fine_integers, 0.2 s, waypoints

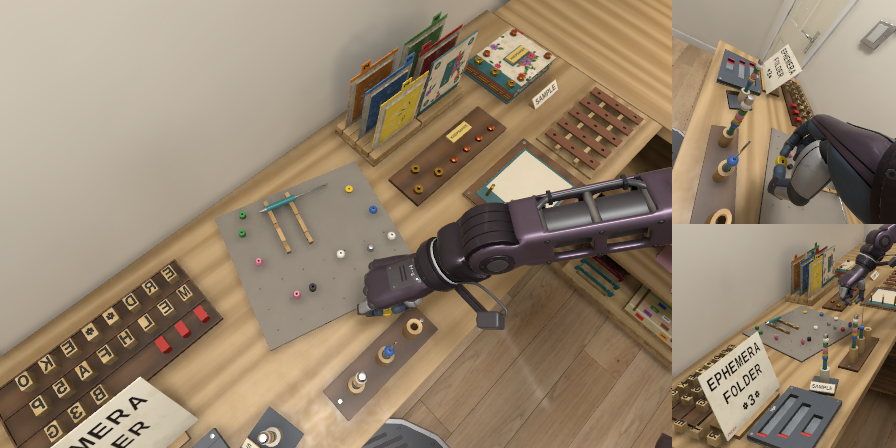R 379 -63 143, -6 4 -100, 26 97 3, 5, tips 14 24 90, 16 47 92, 6 37 58, -8 34 51, -18 33 46. Camera 269 70 737, 39 -18 -90, -37 -93 3
37902,-6264,14273,-3959,-30510,-534,516,1447,2403,9044,1593,4685,9217,564,3673,5763,-828,3431,5127,-1790,3308,4613

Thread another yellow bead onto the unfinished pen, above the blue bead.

34944,-5789,15396,-2434,-30465,-530,269,1433,2490,8985,1640,4350,9055,559,3673,5842,-840,3400,5187,-1764,3304,4662
